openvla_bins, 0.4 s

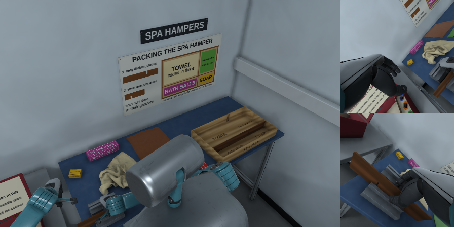R -304 474 1234, -5 77 64, -54 -56 63, 23, tips 15 28 124, 21 66 125, 4 66 125. L -437 332 1003, -8 69 72, 35 70 -63, 40, tips 15 -19 124, 21 -74 125, 4 -74 125. Base. Camera 1200, 2 -80 -60

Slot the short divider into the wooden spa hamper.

128 128 128 128 128 128 42 128 132 128 128 125 128 129 124 128 128 128 128 128 128 128 107 128 128 128 128 128 128 128 128 128 128 128 128
